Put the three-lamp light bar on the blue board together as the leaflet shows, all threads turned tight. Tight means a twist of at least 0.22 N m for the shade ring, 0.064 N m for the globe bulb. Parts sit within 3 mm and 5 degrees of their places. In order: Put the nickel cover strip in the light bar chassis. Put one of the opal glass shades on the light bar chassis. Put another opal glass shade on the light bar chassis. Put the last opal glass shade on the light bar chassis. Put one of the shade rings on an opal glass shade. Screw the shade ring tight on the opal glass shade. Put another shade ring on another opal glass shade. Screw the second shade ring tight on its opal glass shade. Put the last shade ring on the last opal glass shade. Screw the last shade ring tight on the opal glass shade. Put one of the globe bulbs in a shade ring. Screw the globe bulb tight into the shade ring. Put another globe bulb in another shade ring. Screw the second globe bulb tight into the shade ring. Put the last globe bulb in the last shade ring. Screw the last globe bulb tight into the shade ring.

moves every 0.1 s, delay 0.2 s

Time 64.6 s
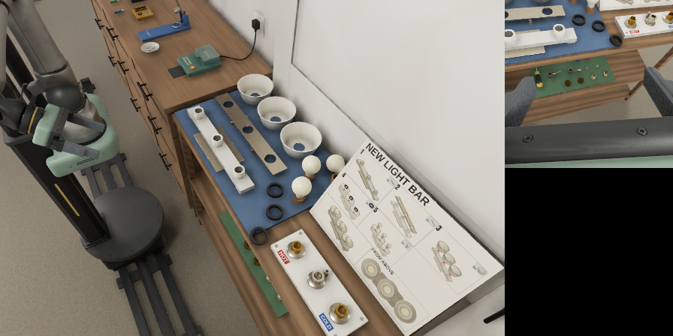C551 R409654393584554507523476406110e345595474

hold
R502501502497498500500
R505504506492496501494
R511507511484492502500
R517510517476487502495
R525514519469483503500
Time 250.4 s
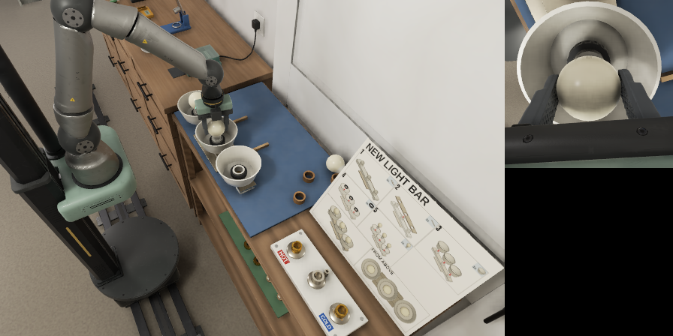C551 R471712458500600500599500517058e399599446

R500500501500520500511
R500500500500509500500
hold
hold
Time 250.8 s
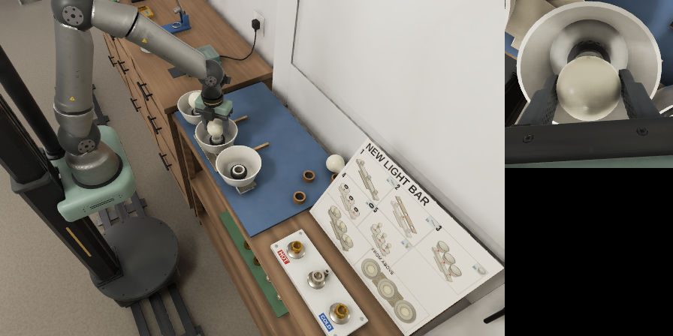C551 R471712459500600500592500462069e398600448

R500500500500497500500
R500500500500488500500
R500500500500476500500
R500500500500463500500
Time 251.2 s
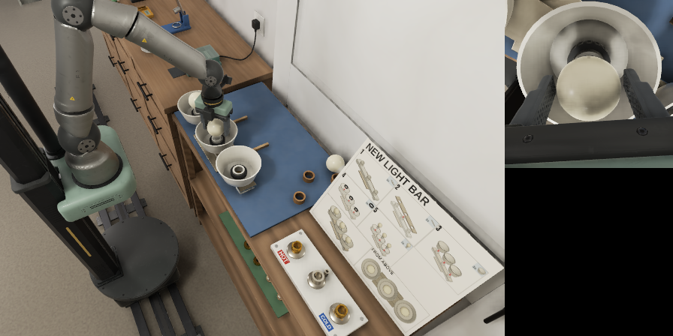C551 R471712459500600500592500461069e398600448

R500500500500454500500
R500500500500451500500
R500500500500450500500
R500500500500449500500
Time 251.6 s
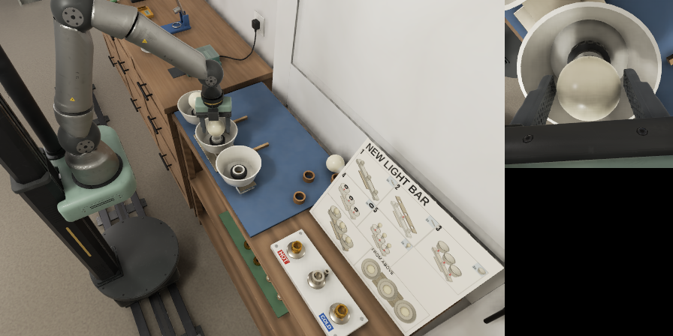C551 R471712459500600500599500513069e398599446

R500500500500449500500
R500500500500450500500
R500500500500450500500
R500500500500450500500
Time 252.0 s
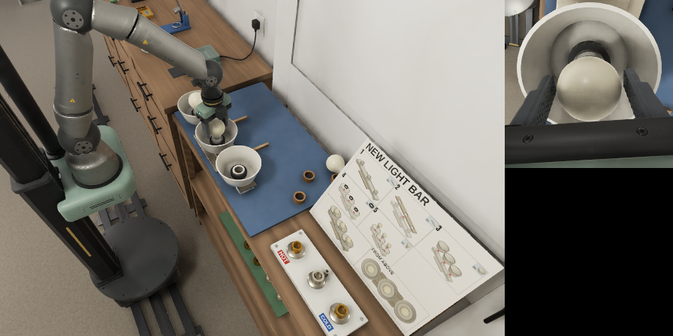C551 R471712459500600500562500579069e399599444

R500500500500450500500
R500500500500450500500
R500500500500450500500
R500500500500449500500
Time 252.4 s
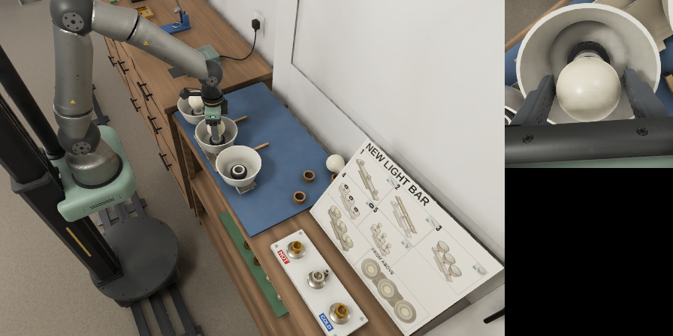C551 R471712459500600500489500599069e400599442

R500500500500449500500
R500500500500450500500
R500500500500450500500
R500500500500450500500
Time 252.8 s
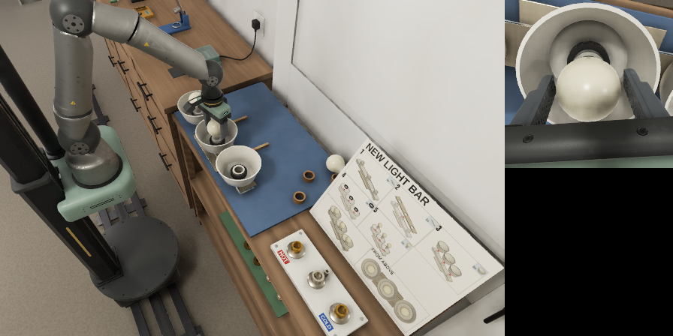C551 R470712459500600500422500563069e400599440

R500500500500450500500
R500500500500450500500
R500500500500453500500
R500500500500466500500
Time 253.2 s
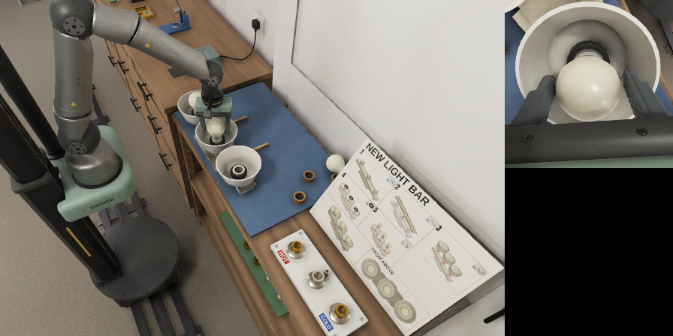C551 R471712459500600500400500490069e401599438

R500500500500481500500
R500500500500492500500
hold
hold
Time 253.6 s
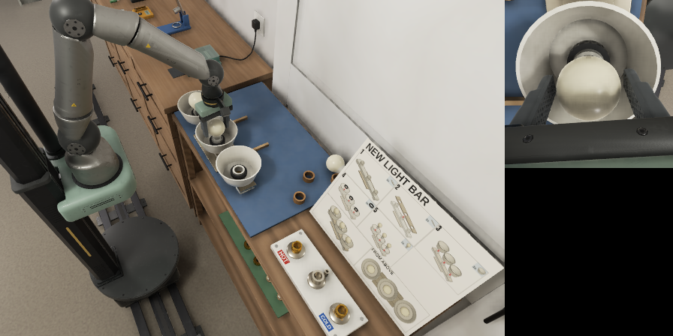C551 R471712459500600500419500442069e401599437

R500500500500500500487
hold
hold
hold
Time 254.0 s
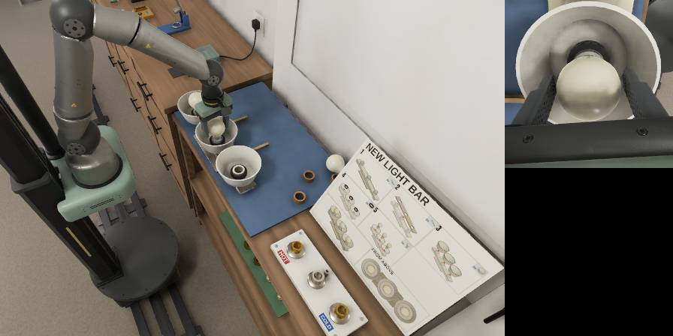C551 R471712459500600500420500440059e401599437

R500500500500502500497
R500500500500512500500
R500500500500524500500
R500500500500536500500
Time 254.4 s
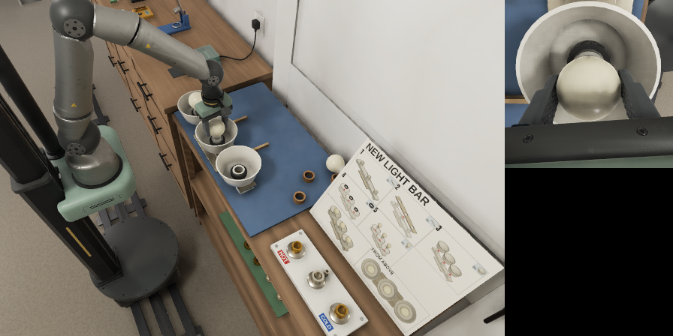C551 R471712459500600500418500443058e401599437

R500500500500545500500
R500500500500549500500
R500500500500550500500
R500500500499550500500
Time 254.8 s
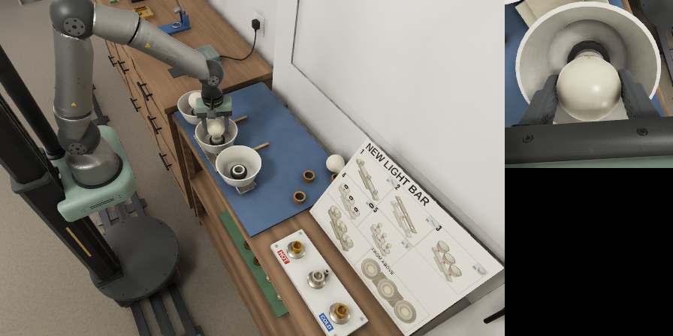C551 R471712459500600500400500498058e401599438

R500500500499550500500
R500500500500550500500
R500500500500550499500
R500500500500549500500
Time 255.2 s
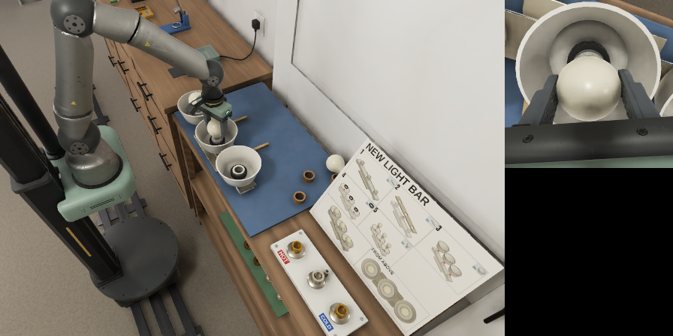C551 R471712459500600500428500569058e401599440

R500500500500550500500
R500500500499550500500
R500500500500550500500
R499500500500550500500
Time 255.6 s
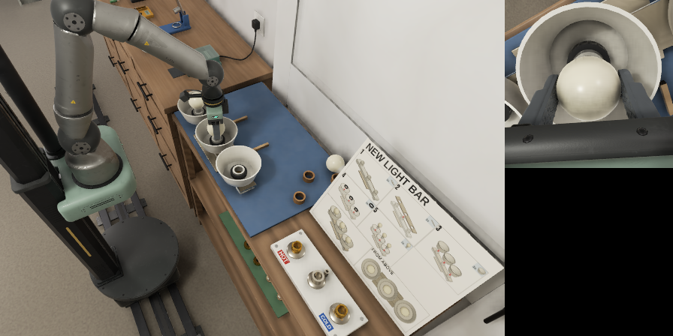C551 R471712459500600500496500600058e400599442

R500500500499549500500
R500500500500550500500
R500500500500550500500
R500500500500549500500
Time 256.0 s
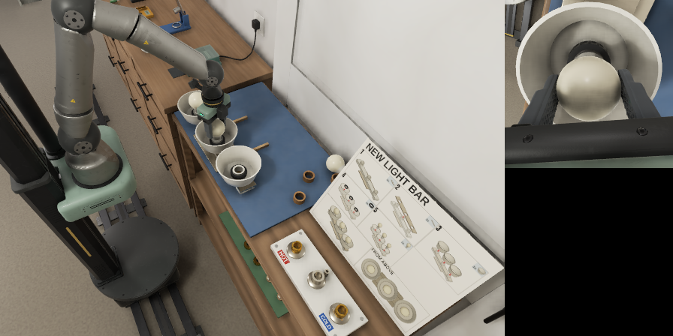C551 R471712459500600500566500575058e400599444

R500500500500548500500
R500500500500540500500
R500500500500530500500
R500500500500523500500
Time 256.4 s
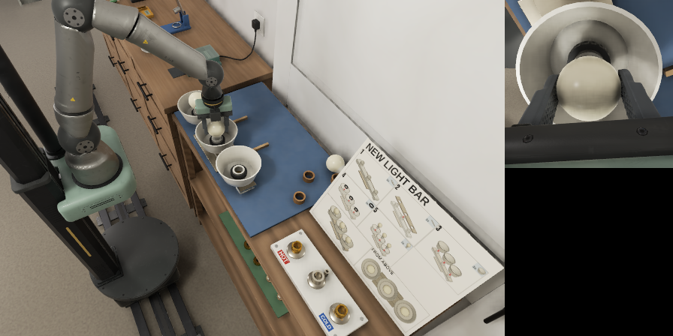C551 R471712459500600500599500510058e399600446

R500500500500519500500
R500500500500517500500
R500500500500514500507
R500500500500514500500
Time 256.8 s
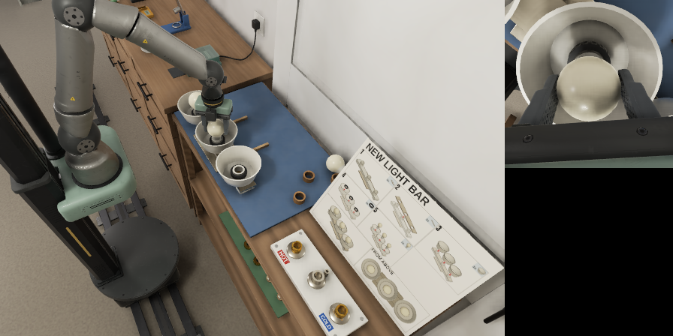C551 R471712459500600500598500478059e399600447

R500500500500513500500
R500500500500508500500
hold
R500500500500502500500
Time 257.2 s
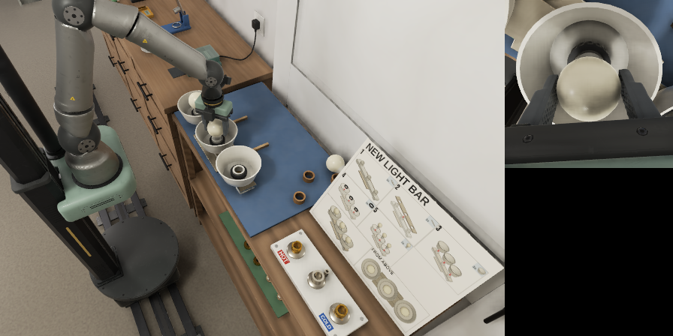C551 R471712459500600500593500462059e399600448

hold
R500500500500501500516
hold
hold
hold
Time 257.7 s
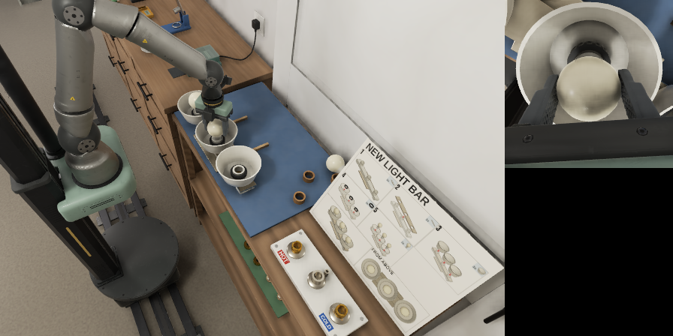C551 R471712459500600500592500461070e398600448

R500499500
R500494500500498500500
R500487500500495500500
R501476500499491500500
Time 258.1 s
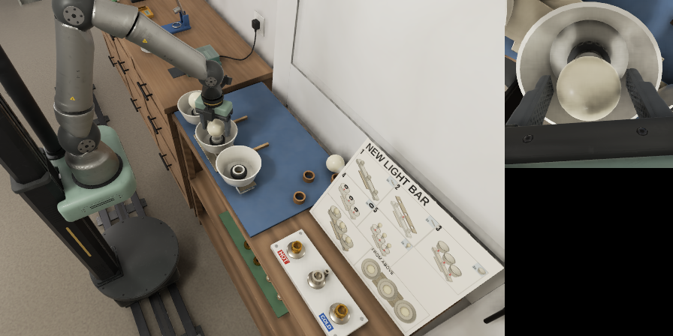C551 R471712459500600500592500461074e398600448

R504466499499487499500
R514460497500485497500
R525461494499485495500
R537471491498486493500
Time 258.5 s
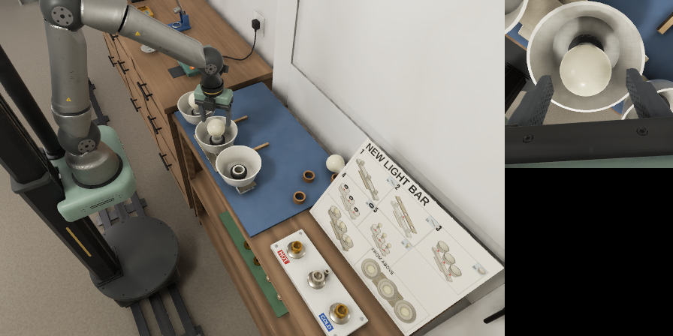C551 R472699458502600500597498476074e394598444

R545481489498486492500
R549491488498486492500
R551497488497487492497
R551499488496487492500
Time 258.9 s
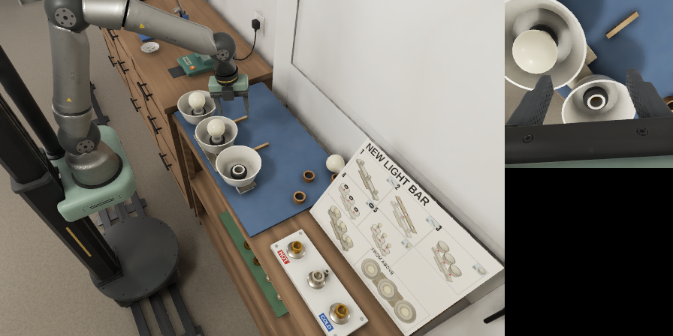C551 R490688454513599499599487498074e396599444

R551500488497487492500
R551500488497488492500
R552500488496488492500
R551500488495488493500
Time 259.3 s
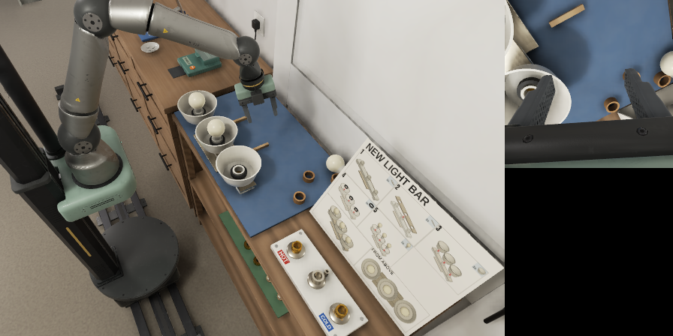C551 R512687449524597497595477519071e409604447

R551500488495488492500
R552501489495487492500
R551502488494487492497
R549509488494487492500
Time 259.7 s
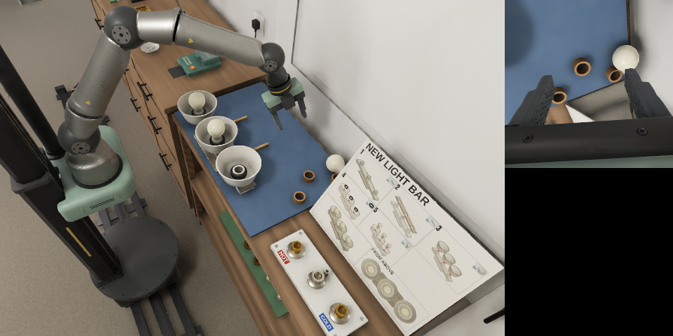C551 R535687443535594496587469538071e424612448

R546516489493487492500
R540523491493488492500
R531527494494490492500
R520524496496493494500
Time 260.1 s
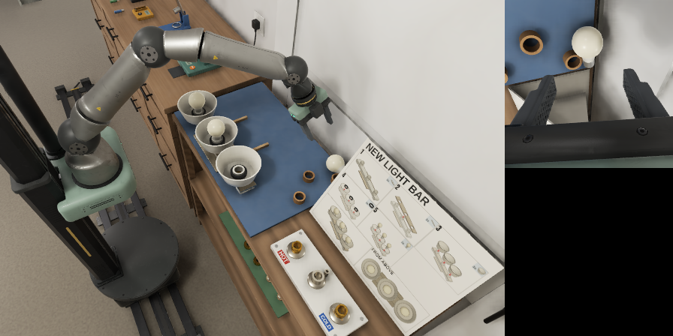C551 R556692438546589495574466558068e438623445

R512518498497495496500
R506510499498497498500
R503506499499499499500
R502503499
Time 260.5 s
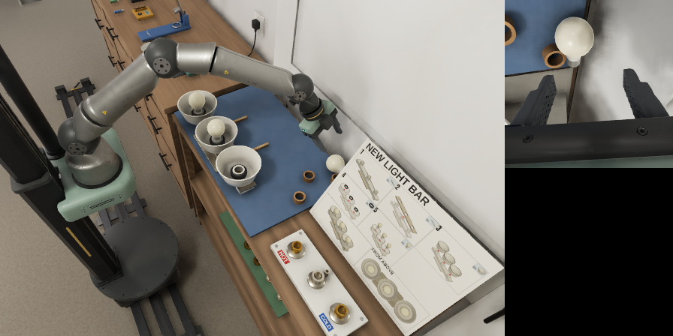C551 R564701436553585494565464568068e445630443

hold
hold
hold
R501506500
R502514500
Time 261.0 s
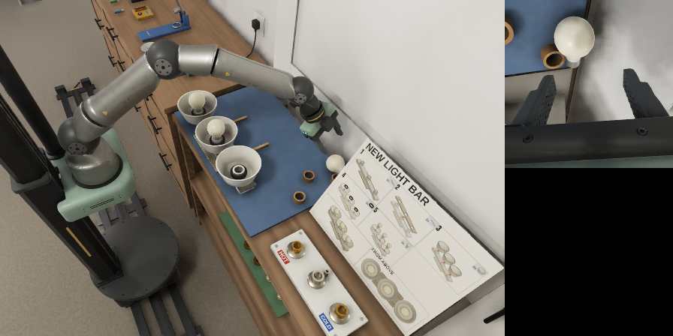C551 R565702436553584494564464568068e446631443

R504526500
R507536500
R510541499
R511539499
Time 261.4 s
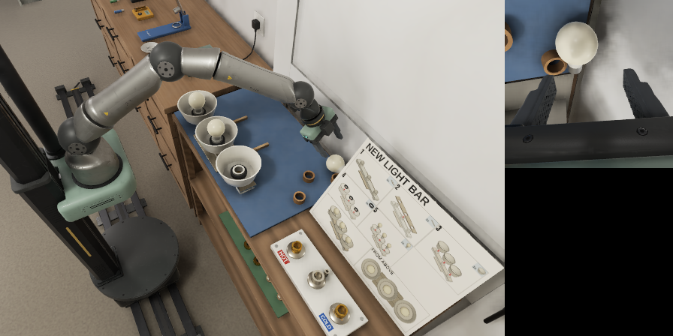C551 R566708436553584494564464568068e448634443

R510530499
R509520499
R507511499
R504506500
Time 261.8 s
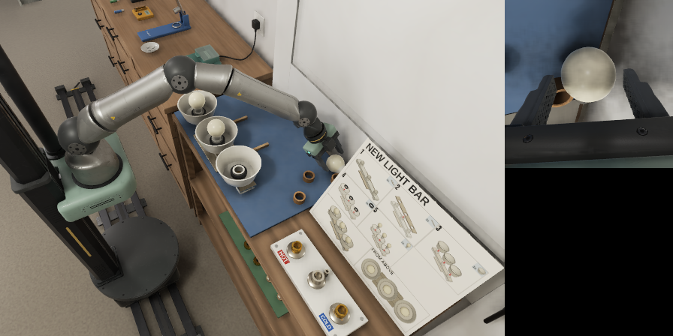C551 R570725436553585494564465568068e454644443

R501503500
hold
R500500500
hold
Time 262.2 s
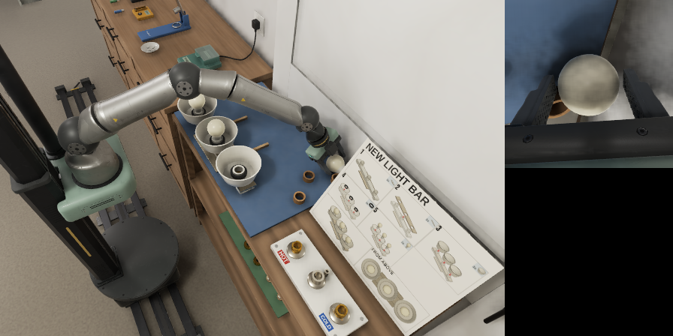C551 R572728435553584494564464568068e456647443

R500500500500499500486
R500500500
hold
hold
R500498500
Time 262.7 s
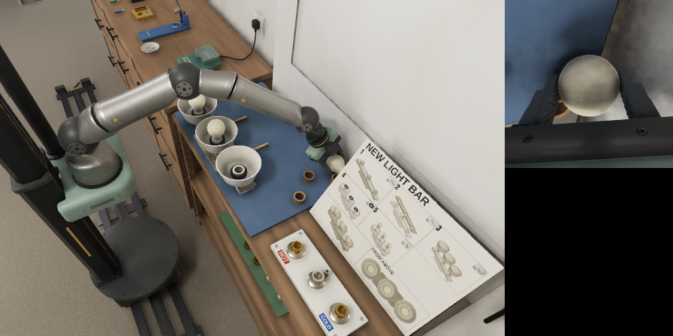C551 R572728435553584495564464569058e456647442

R499493500500501500496
R497485501
R494473501
R492463500499499500500
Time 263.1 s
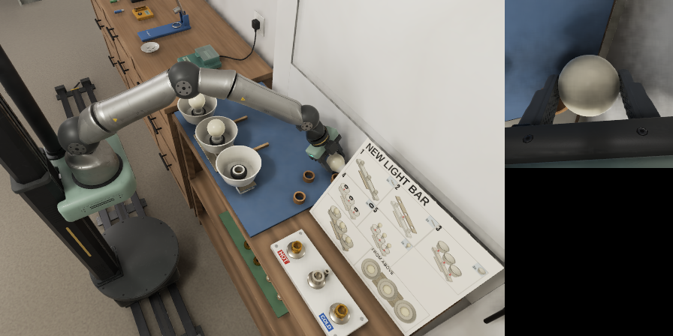C551 R572726435553584494564464568058e456647443

R488455499497496500500
R484454499494492500500
R480464497487484501500
R476478496480477502500
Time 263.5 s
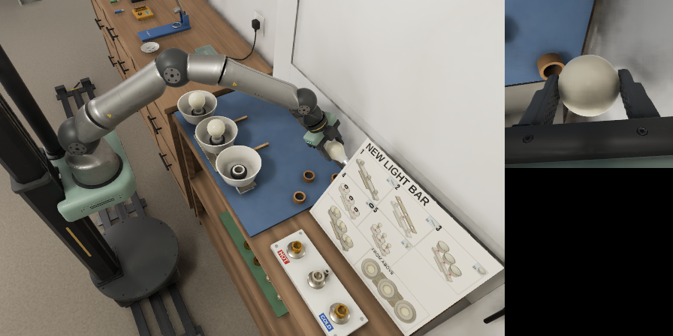C551 R567709435554584494561466572058e450637443

R475488496477474502500
R476492496477474502500
R477495496477474503500
R477496496477475504500
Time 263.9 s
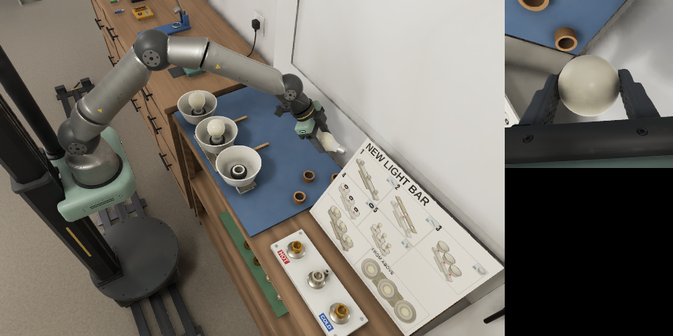C551 R557700434555582488531493595058e440624443

R477497495477475504500
R477497495477475505500
R477496496477475506500
R477496496476476506500
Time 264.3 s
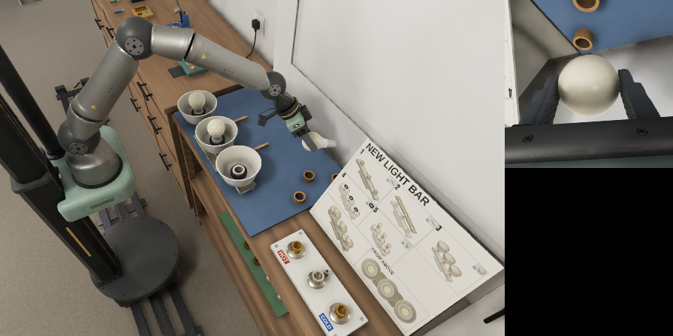C551 R546698432557580481492529595058e431616444

R477497495476476506500
R477497497476476507500
R477496496476476507500
R477496496476476508500
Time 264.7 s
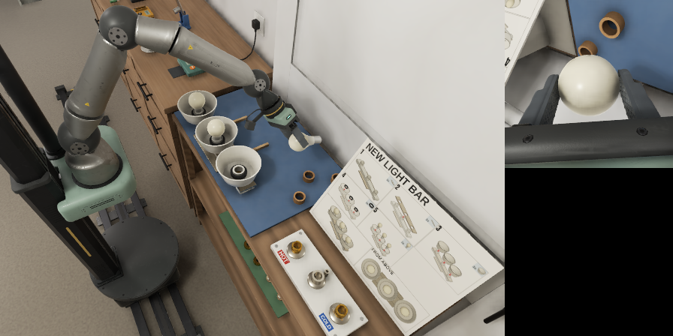C551 R536696430558577474455557569058e423610445

R477496495476477509500
R477496495476478509500
R477496497476478509500
R477496496476478510500
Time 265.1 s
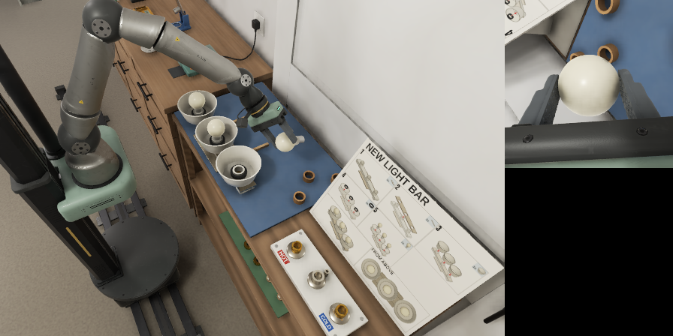C551 R526695428560574468429567523058e414606445

R477496495476478511500
R477496496475478511500
R477496497475479511500
R477497496476480512500
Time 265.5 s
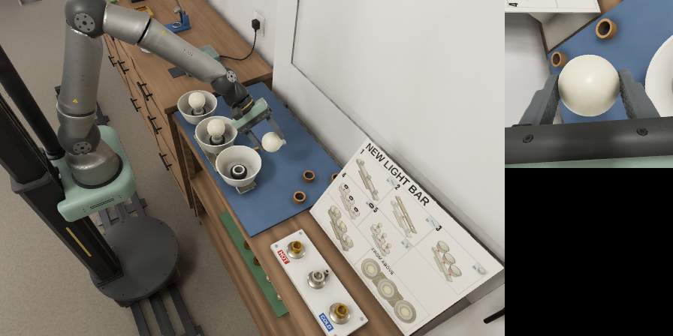C551 R515693426561570462421554472058e406602444

R477497496476480513500
R476497496475479513500
R475497496475480513500
R475500495476482513500
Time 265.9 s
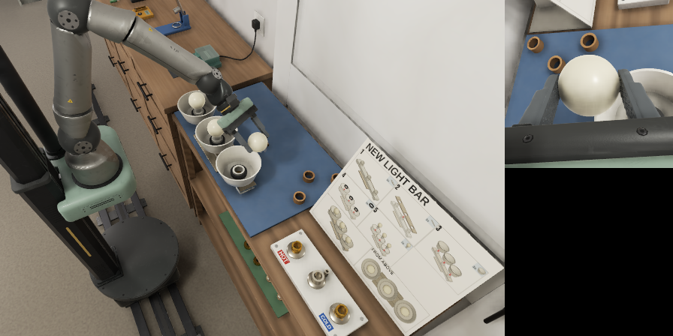C551 R505691425561565455429521432058e398599442

R476510496481486511500
R478520497487490508500
R487523498494495504500
R495520499
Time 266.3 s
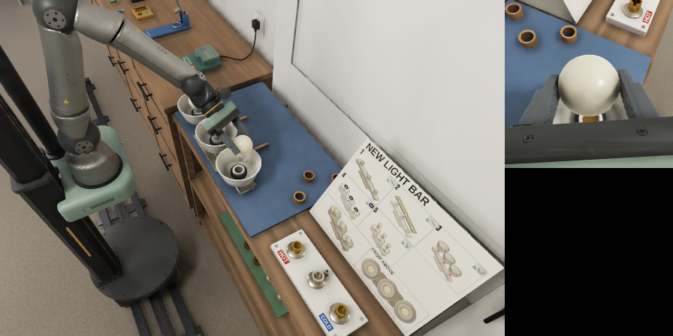C551 R494694423562561451449484416058e392597440

R499514499
R500508499
R500503500
hold
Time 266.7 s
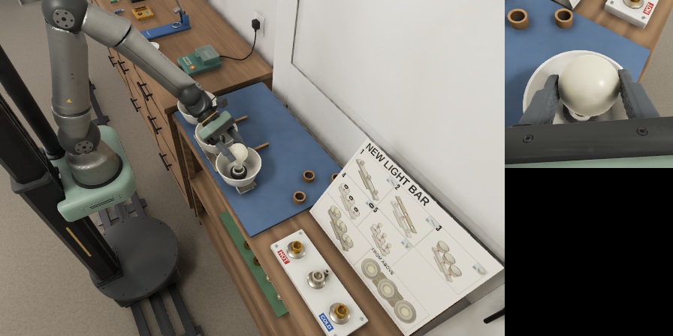C551 R492701422562561451451481415058e395598442

R500500500
hold
hold
R501500499
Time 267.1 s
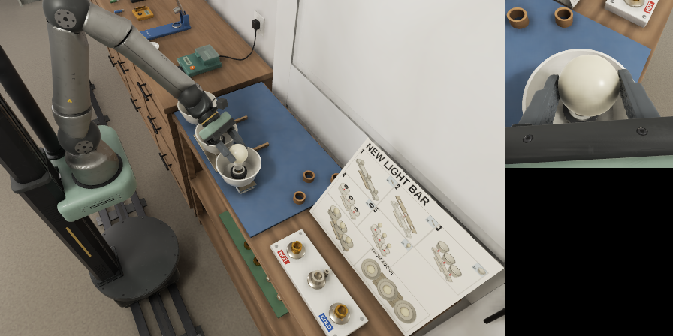C551 R492702422562561451451481415058e396598443

R501502499
R501504499
R500505500
R500505500
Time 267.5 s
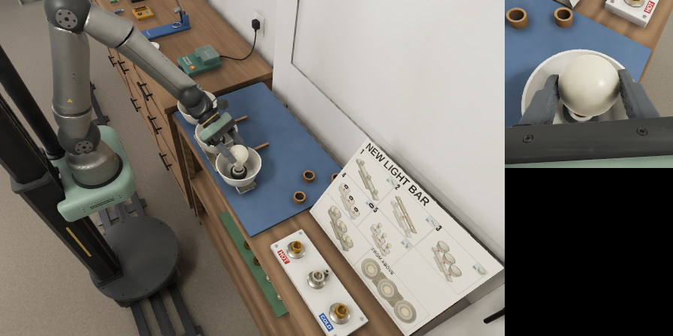C551 R492703422562561451451481415058e397598443

R500505500
R500505500
R500505500
R500505500
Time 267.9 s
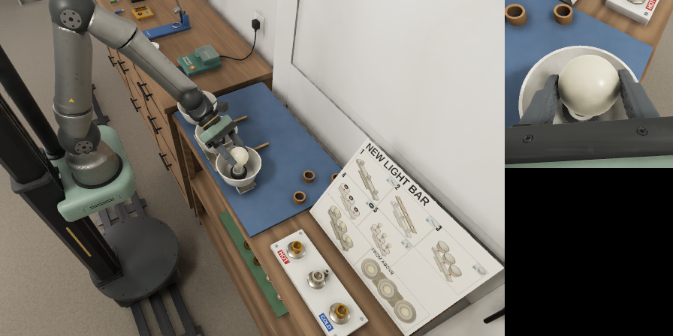C551 R492705422562561451451481415058e398599444

R500505500
R500505500
R500505500
hold
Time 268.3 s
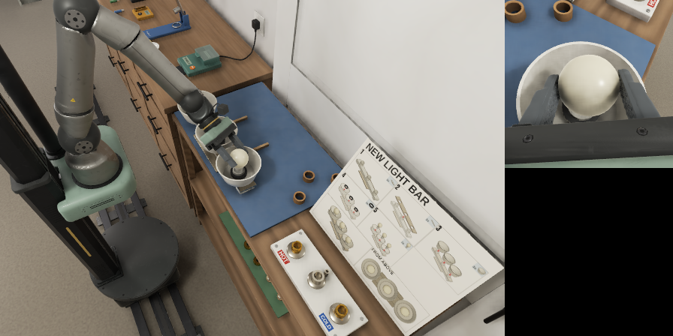C551 R492707422562561451451481415058e400600445

R500500500
hold
hold
hold
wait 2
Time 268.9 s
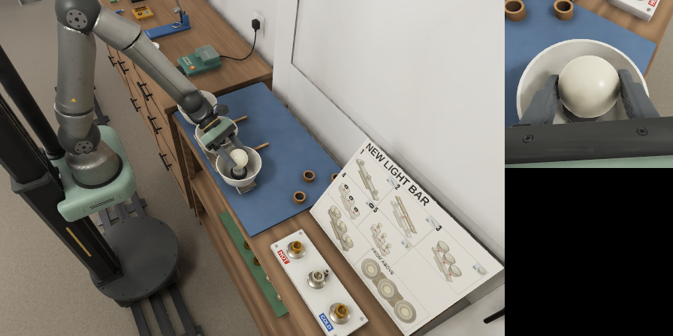C551 R492708422562561450451481415058e401600445

R500500499500500500511
hold
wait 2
R500500500502500502500
R500501500506501505500
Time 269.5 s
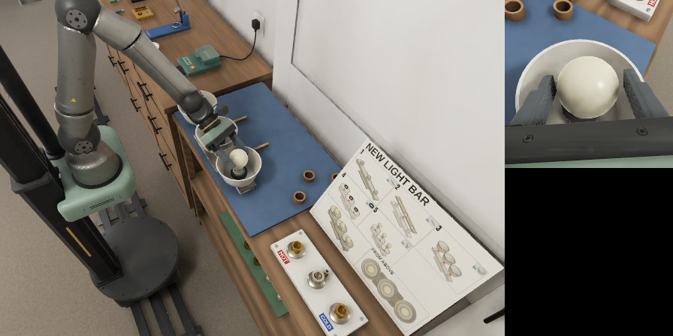C551 R492708422562561450451481415069e401600445

R499502500510503509500
R499503501514504513500e497497485
R499503501516504515500
R499503500516504515500e504500478
